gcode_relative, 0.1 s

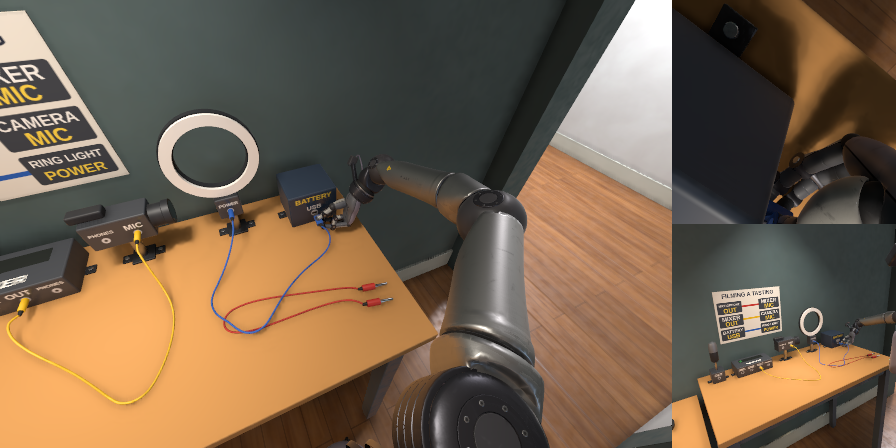R 535 -356 36, 46 86 -21, -20 -14 -97, 2, tips 9 32 104, 21 46 104, 5 49 106, -9 36 47. Base. Head -40 46. Camera 112 -55 549, 53 -45 -72, -64 -77 0

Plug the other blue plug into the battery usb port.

G91 G1 X3.2 Y-0.4 Z-0.3 A0.0 B0.0 C0.0 S0.0
